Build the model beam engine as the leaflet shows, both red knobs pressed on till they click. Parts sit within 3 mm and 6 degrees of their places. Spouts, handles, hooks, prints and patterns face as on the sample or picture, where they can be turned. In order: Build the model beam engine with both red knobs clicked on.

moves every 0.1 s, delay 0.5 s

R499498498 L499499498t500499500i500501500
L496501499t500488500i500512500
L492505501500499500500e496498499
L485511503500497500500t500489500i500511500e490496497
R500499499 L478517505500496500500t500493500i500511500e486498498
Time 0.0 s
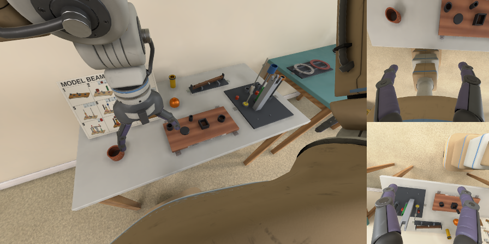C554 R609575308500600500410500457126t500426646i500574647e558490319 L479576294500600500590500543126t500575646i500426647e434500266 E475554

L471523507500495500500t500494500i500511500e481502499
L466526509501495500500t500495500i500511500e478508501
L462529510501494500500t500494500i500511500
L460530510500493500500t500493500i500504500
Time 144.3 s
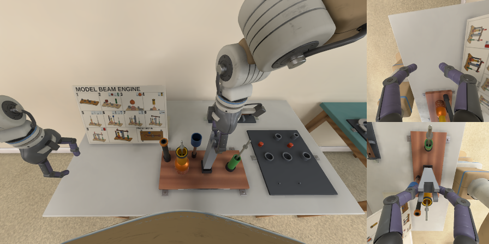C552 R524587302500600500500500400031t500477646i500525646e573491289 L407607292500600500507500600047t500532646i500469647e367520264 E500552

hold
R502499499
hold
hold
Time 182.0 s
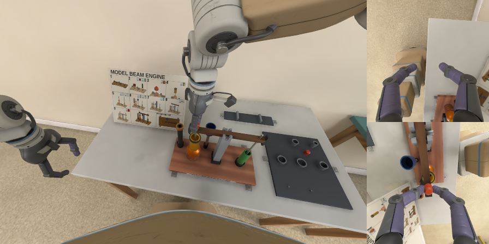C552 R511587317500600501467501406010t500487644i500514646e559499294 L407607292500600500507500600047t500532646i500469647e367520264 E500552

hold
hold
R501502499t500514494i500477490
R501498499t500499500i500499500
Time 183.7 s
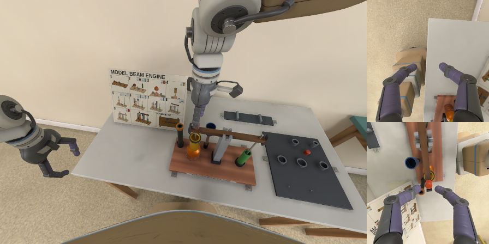C552 R513578317500600501467501406029t500477646i500523647e562494291 L407607292500600500507500600047t500532646i500469647e367520264 E500552

R553512505
R553514504
R553515503e532509492
R551516503e529510492
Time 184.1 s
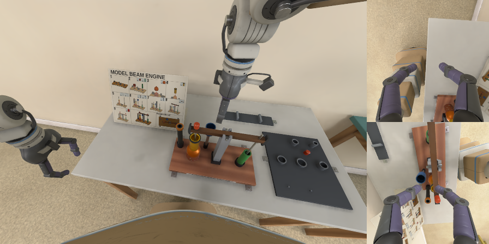C552 R532576319500600501467501406029t500477646i500523647e577492289 L407607292500600500507500600047t500532646i500469647e367520264 E500552

R550517502e528512492
R551520501e530518493
R550522500e530523493
R549523498
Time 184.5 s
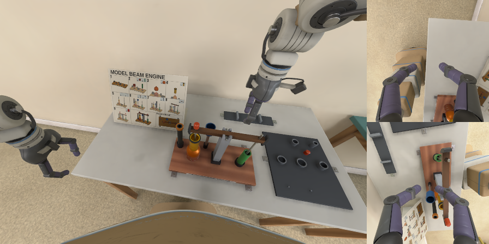C552 R554582322500600501467501406029t500477646i500523647e595495287 L407607292500600500507500600047t500532646i500469647e367520264 E500552

R549525497500500500500
R548525496e523525491
R547526495500500499500e522526490
R546525495e519525490
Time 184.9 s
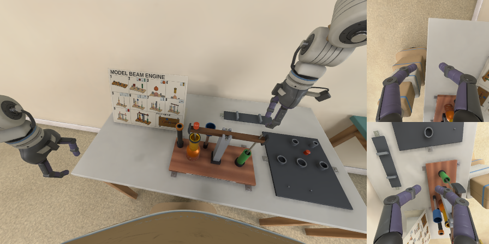C552 R576590324500600501467501406029t500477646i500523647e609501283 L407607292500600500507500600047t500532646i500469647e367520263 E500552

R547525495e517523489
R548525495e515525490
R547523496e510524494
R547524496e507522496
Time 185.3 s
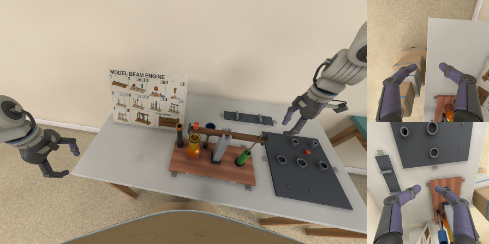C552 R597601323499600500467500406029t500477646i500523647e621511278 L407607292500600500507500600047t500532646i500469647e367520263 E500552

R544524497e505522498
R541525497e501522502
R533525498e498521506
R522523499
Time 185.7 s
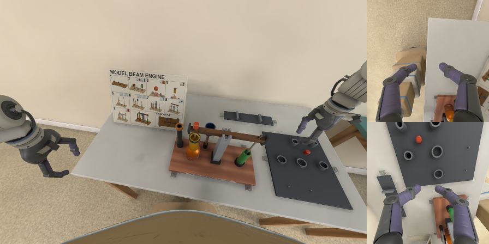C552 R618613321500600500467500406029t500477646i500523647e629522273 L407607292500600500507500600047t500532646i500469647e366520263 E500552

R513521499
R507516499
R502511499500500500500
hold
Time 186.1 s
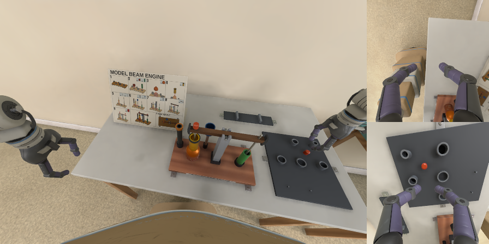C552 R638624320500600500467500406029t500477646i500523647e631531272 L407607292500600500507500600047t500532646i500469647e366520264 E500552

R499500499
hold
hold
hold
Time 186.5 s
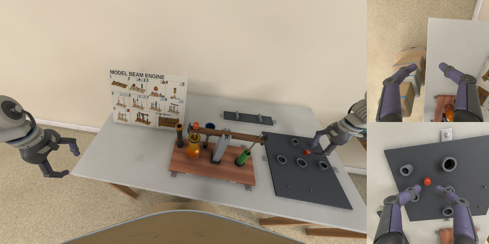C552 R645634320500600500467500406029t500477646i500523647e630538274 L407607292500600500507500600047t500532646i500469647e366520264 E500552

R498498499
R497498499
hold
hold
R499498499
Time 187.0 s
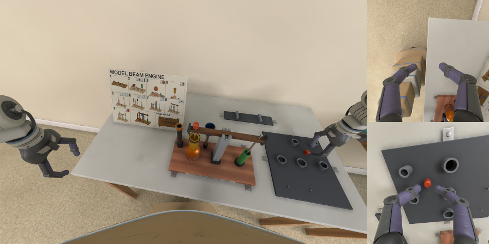C552 R645635320500600500467500406029t500477646i500523647e629539275 L407607292500600500507500600047t500532646i500469647e366520264 E500552

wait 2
R499501499
R500505499
R500510499
R500513499
R499512499
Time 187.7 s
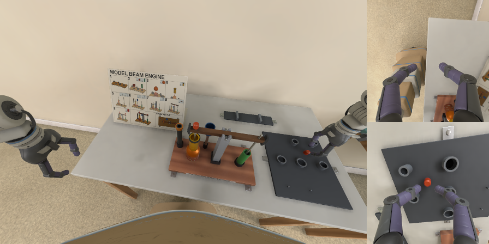C552 R644635320500600500467500406029t500477646i500523647e629538274 L407607292500600500507500600047t500532646i500469647e366520264 E500552

R500509499
R500506499
R500503499
hold
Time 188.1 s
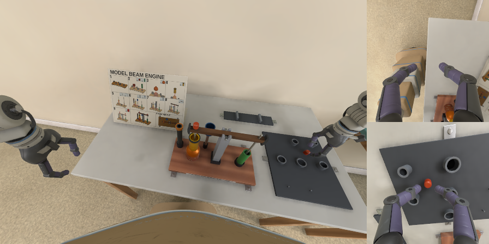C552 R645638320500600500467500406029t500477646i500523647e629540275 L407607292500600500507500600047t500532646i500469647e366520264 E500552

hold
hold
Rt500504501i500495500
hold
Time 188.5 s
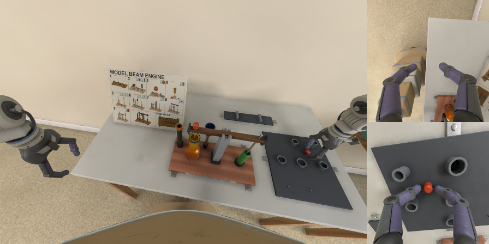C552 R645643320500600500467500406029t500477646i500523647e627543277 L407607292500600500507500600047t500532646i500469647e366520264 E500552

Rt500505500i500495500
Rt500506500i500494500
Rt500506500i500495500
Rt500506500i500494500
Rt500504498i500493497
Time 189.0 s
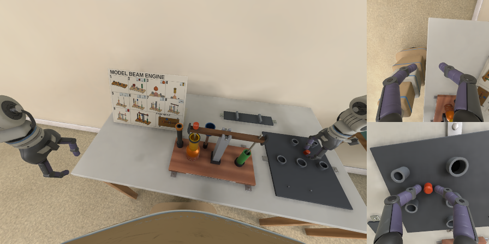C552 R645643320500600500467500406025t500479646i500521647e627544277 L407607292500600500507500600047t500532646i500469647e366520264 E500552

Rt500508496i500486494
Rt500511494i500481491
hold
Rt500512495i500482493
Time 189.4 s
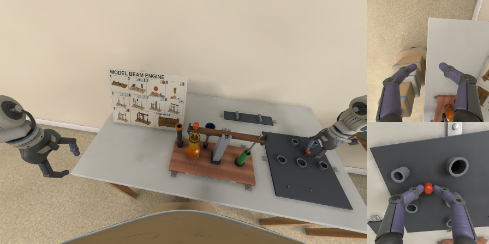C552 R645643320500600500467500406015t500485647i500517647e627544277 L407607292500600500507500600047t500532646i500469647e366520264 E500552

hold
hold
R499493498
R499488498
